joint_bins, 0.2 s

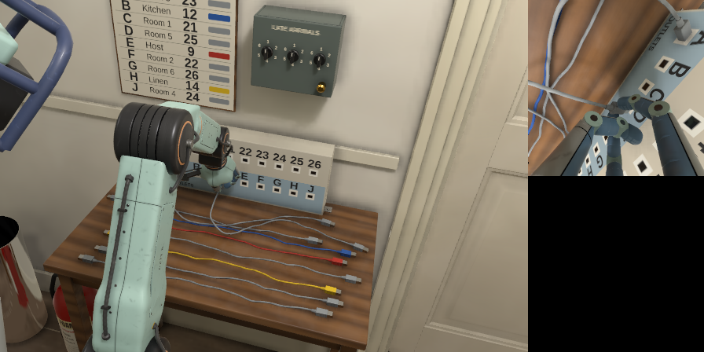R joints -3 11 102 2 23 -2, 585 40 80, 50 6 -86, 86 4 50, 18, tips 0 26 109, 13 3 142, -13 3 143. Torso joints 83. Base. Camera -409 -289 843, 80 17 -57, 24 -97 6

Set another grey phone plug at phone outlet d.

127 137 121 117 126 144 7 128 128 128 128 128 128 128 128 128 128 128 128 128
